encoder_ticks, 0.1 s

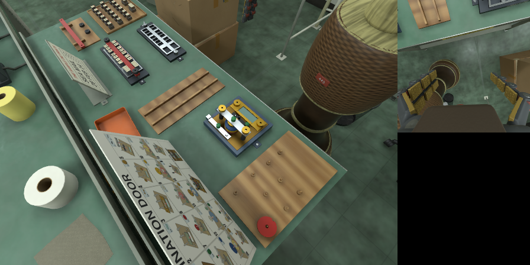R joints 45 12 28 103 0 37 -45, 392 -358 163, 0 0 -100, 0 -100 0, 132. Torso joints 310. Base. Camera 877 258 635, -19 -43 -88, -87 49 -4
2558,2184,2367,3215,2049,2474,1536,132,310,0,0,2048

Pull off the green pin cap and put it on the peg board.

2558,2186,2367,3212,2049,2475,1537,132,310,5,-11,2079
